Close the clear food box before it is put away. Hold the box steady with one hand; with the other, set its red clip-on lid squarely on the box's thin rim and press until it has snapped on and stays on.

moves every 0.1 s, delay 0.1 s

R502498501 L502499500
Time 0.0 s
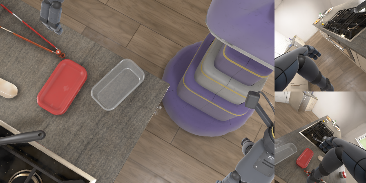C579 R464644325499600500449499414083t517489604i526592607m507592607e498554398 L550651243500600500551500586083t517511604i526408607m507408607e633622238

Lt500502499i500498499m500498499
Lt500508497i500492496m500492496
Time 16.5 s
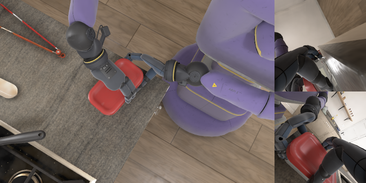C579 R485708297494597477576490436083t516483601i526592606m507592606e480660390 L496717308415531458544500410071t517508605i526421606m507421606e609687275

R503508500
R503505500
R503502500
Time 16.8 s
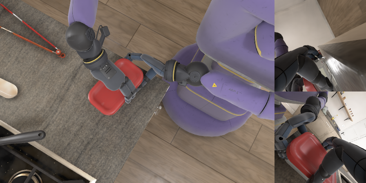C579 R485708297494597477576490436083t516483601i526593606m507593606e480660390 L496717308415531458544500410071t517508605i526421606m507421606e609687275

R503498500 L501499500
R503496500
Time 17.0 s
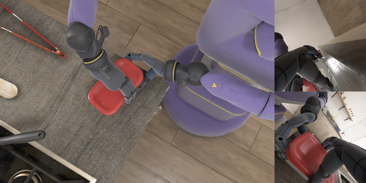C579 R485708297494597478577490436083t517484601i526593606m507593606e480660390 L496717308415531458544500410072t517508605i526421606m507421606e609688275

R503495500
R503495501
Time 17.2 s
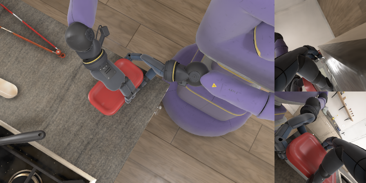C579 R485708297495597478577490437083t517484601i526593606m507593606e480660390 L496717308415531458544500410072t517508605i526421606m507421606e609688275

hold
hold
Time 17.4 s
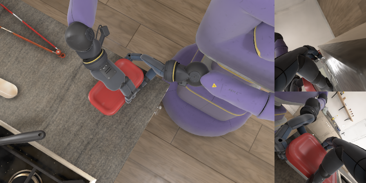C579 R485707297495597478577490437083t517484601i526593606m507593606e480659390 L496717308415531458544500410072t516509605i526421606m507421606e609688275

hold
R502498500t497504501i500494501m500497501 Lt500499500
R502499500t499500500i500501500m500501500 Lt500499500
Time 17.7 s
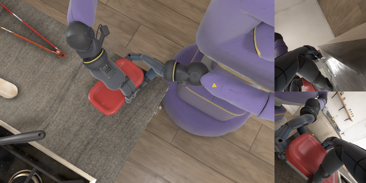C579 R486707297495597478577490437083t517484601i526593606m507593606e480659390 L496717308415531458544500410072t516509605i526421606m507421606e609688275

R502500500t499498499i500502499m500502499 Lt500502499i500498500m500498500
Rt501496498i500504497m500504497 Lt500504499i500495500m500495500
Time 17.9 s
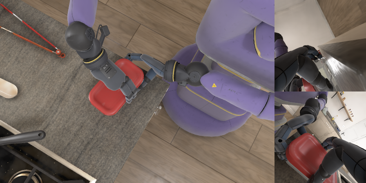C579 R486707297495597478577489437083t516483601i526594606m507594606e480659390 L496717308415531458544500410072t516510604i526421606m507421606e609688275

Rt503492495i500512491m500512492 Lt500508496i500485499m500485499
R501495501t502486487i500519485m500518486 Lt501514492i500475491m500478493
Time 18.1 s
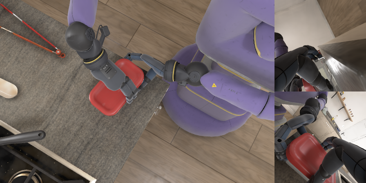C579 R486707297495597478577489437083t516480600i526596604m507596604e480659390 L496717308415531458544500410079t516512604i526418606m507418606e609688275

R501488501t500490491i500515489m500515489 Lt500517488i500471486m500474488
R501481500t499495495 L503498501t499513490m500482489
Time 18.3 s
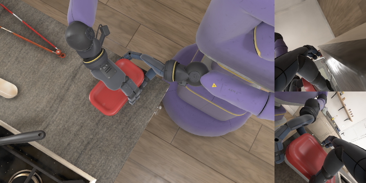C579 R486706297495597478577489437083t518472593i526609596m507609596e480659390 L496717308415531458544500410083t517521599i526403603m507403603e609688275

R501475501t499499498i500502498m500502498 L506497506i500489492m500489492
R500470504 L510497510
